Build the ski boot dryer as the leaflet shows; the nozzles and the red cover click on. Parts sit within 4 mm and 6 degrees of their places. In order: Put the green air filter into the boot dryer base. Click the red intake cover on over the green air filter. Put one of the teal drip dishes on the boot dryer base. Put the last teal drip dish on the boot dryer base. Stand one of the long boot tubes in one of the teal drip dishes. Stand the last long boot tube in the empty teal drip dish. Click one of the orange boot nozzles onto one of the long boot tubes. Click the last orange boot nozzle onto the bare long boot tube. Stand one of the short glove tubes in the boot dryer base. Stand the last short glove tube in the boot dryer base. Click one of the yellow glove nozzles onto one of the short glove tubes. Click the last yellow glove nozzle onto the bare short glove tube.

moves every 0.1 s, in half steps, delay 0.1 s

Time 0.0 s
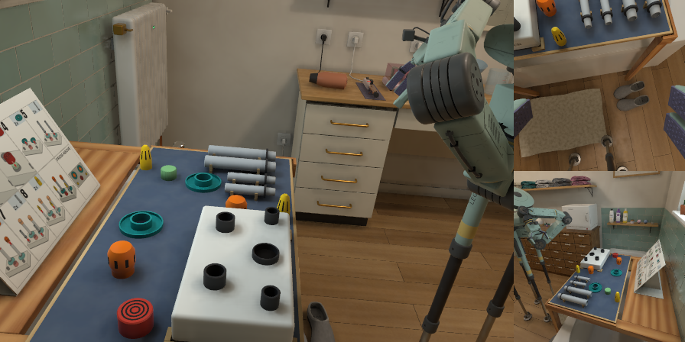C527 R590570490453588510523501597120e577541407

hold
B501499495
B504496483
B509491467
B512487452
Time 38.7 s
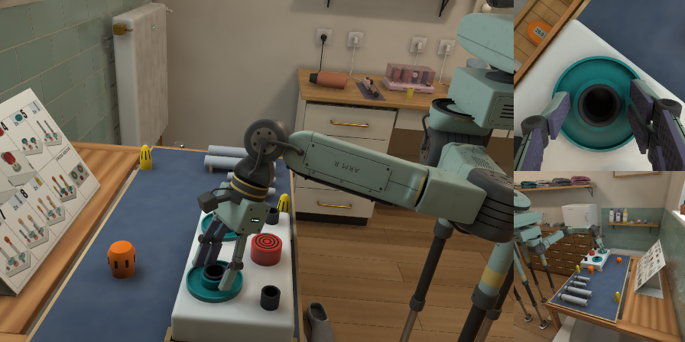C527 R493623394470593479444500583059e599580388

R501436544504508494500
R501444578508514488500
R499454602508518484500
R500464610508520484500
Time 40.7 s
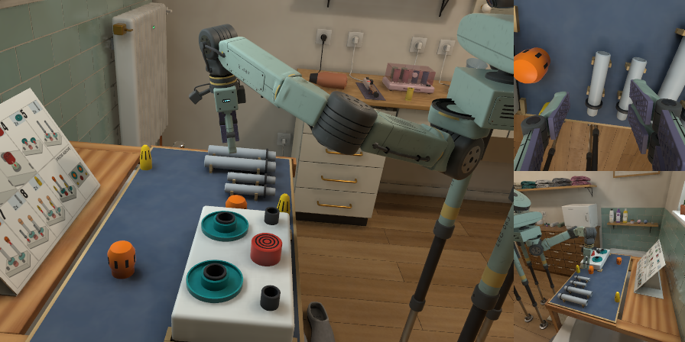C527 R495607502518598501491500600059e544567440

R502522608500510492500e471496590
R500524610500510494500
R500534610502510496500
R501540604502508500500
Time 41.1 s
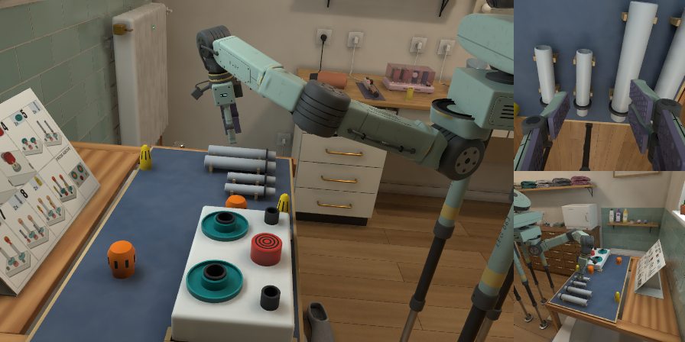C527 R495612525524597500499500600059e538569460

R501546602502508502500
R501548598500508502500
R499550574
R499546548502502500500
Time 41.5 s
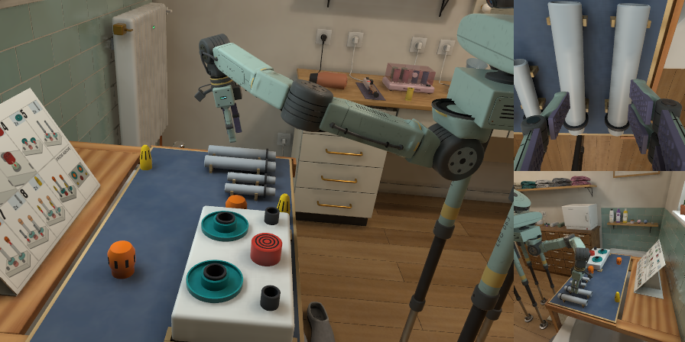C527 R495620544524597499504500600059e535573474

R498528520
hold
R500498500500500502500
hold
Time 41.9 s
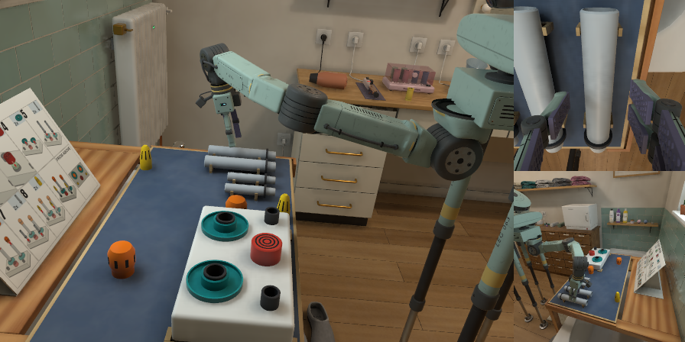C527 R495627551524597499505500600059e535576480

hold
hold
R502518498500502500500
R504538498500502500496
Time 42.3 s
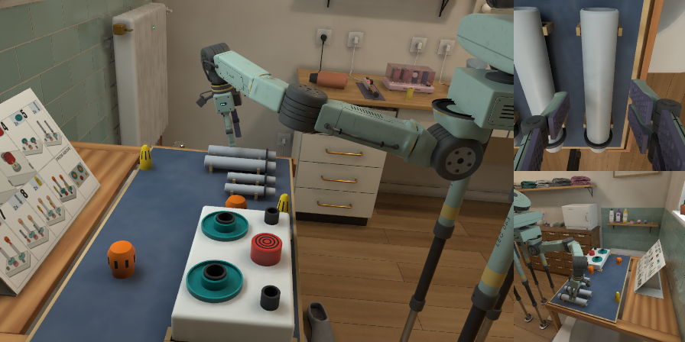C527 R495627551524597499506500600059e535577480

R502550498
R500550498500500500496
R500540500
R500528500500500500476
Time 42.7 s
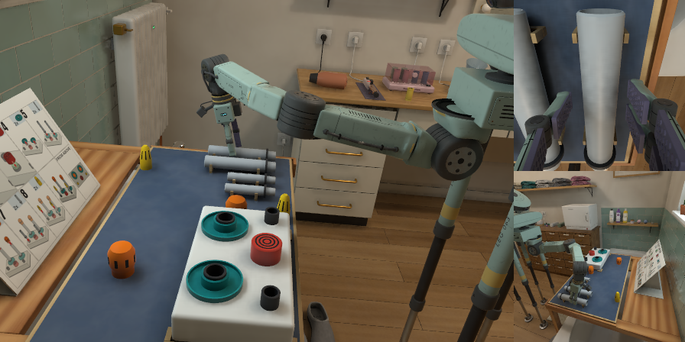C527 R496637550524597498506500600054e534581478

R500516500
R500508500
hold
hold
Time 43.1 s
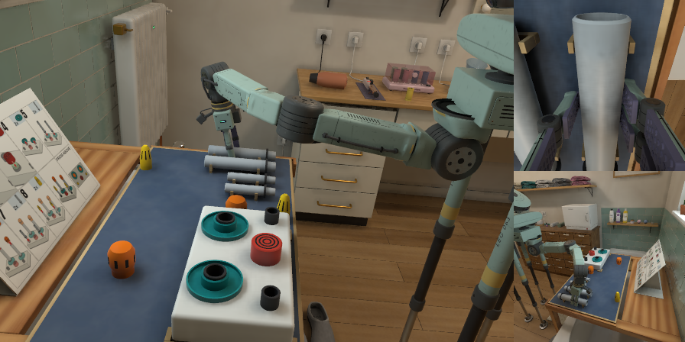C527 R496640551524597498506500600035e534582478

hold
R500472498
R500444490500498504494
R500424466502494512500
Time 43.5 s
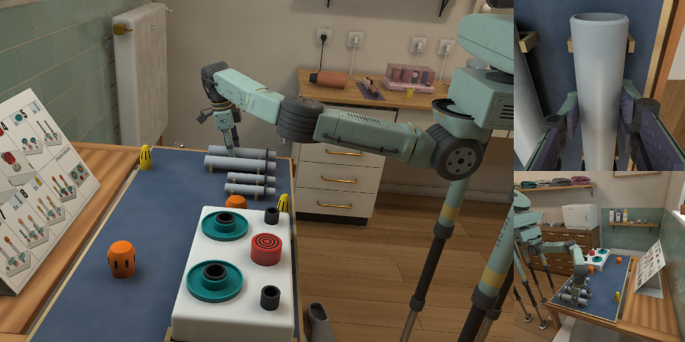C527 R496636550524597499506500600034e534579477

R501418440502490520500
R501416426500488524500
R501416422500488524500
R501422422500486524500
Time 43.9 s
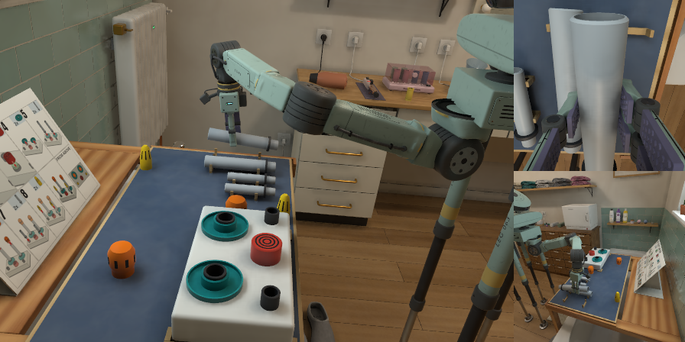C527 R496621540510599500500500600034e537569463

R501426418498486526500
R501430412496484528500e541464417
R499436408496482528500e539484417
R497444402496482526500e547480419
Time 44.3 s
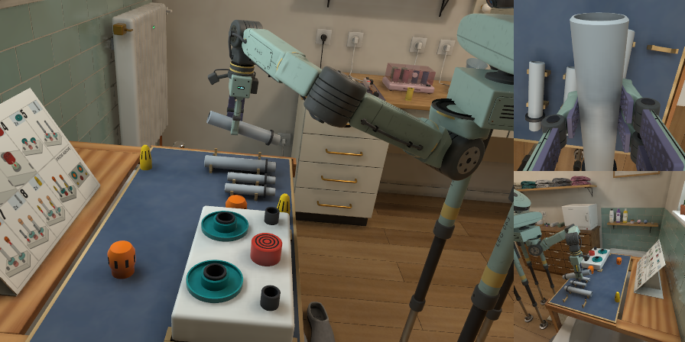C527 R496604520487599499488500599034e548558440

R499452400494482526500e547488425
R499456398492480528500e545500427
R497462394492478528500e551496429
R497466394492478526500
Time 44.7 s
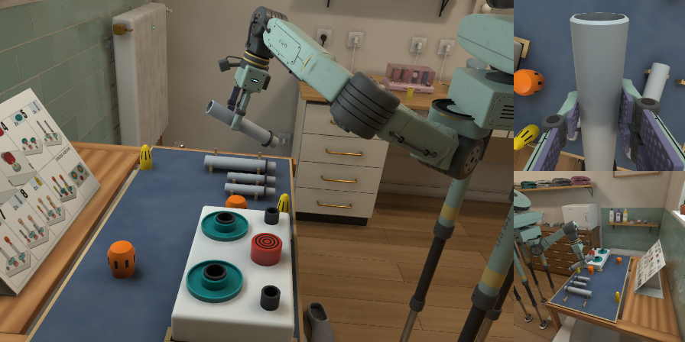C527 R496593498468594492474500597034e558556423

R498468392490478528500
R498472392488476528500
R498474388488476528500
R500478390486478524500e553512451
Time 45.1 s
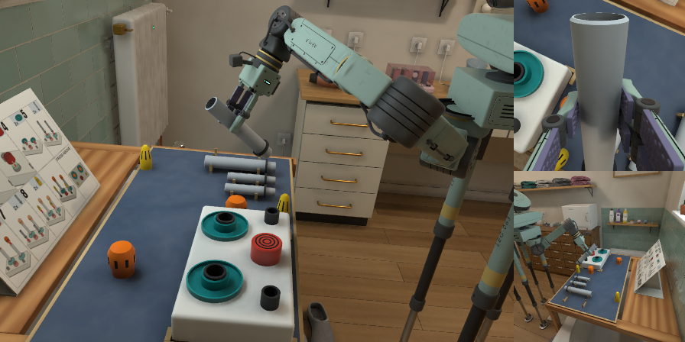C527 R496587475452585478458499591034e573553411

R500480388486476524500e541530453
R498482388484476524500e547518459
R498482388482478526500e557504463
R498484390482478524500
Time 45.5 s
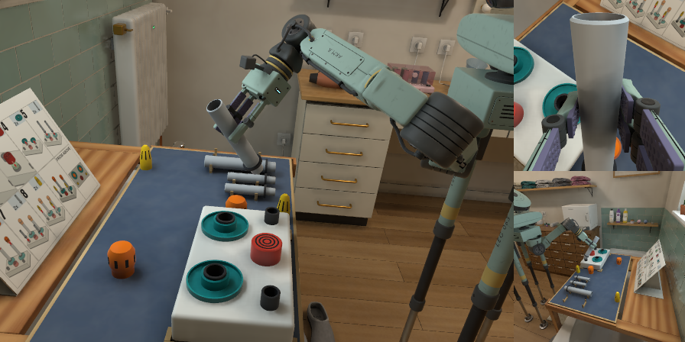C527 R495583454443574463445499584034e581556403

R498488388482478524500
R498490388480480524500
R498492388478482522500
R496500386478482522500
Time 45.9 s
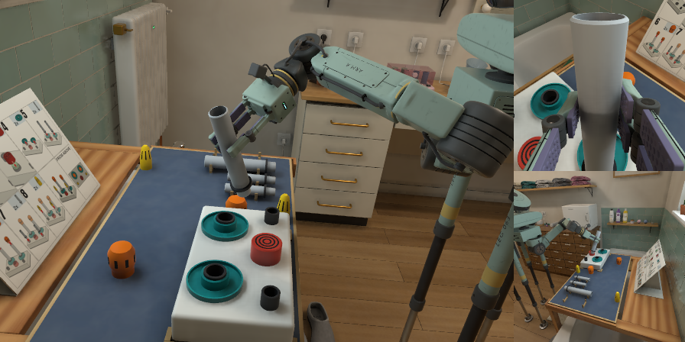C527 R495580427438554443432500573034e596557396

R494506390478484522500
R494516390478486522500
R495524400478488520500
R495534420482490516500
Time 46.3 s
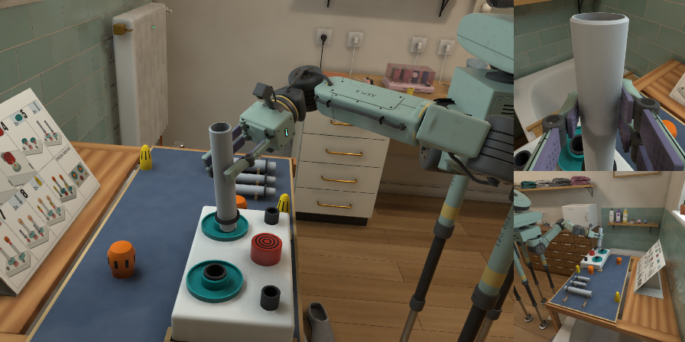C527 R494582403439534428424500565034e604562392

R497536450488494510500
R498524476
hold
hold
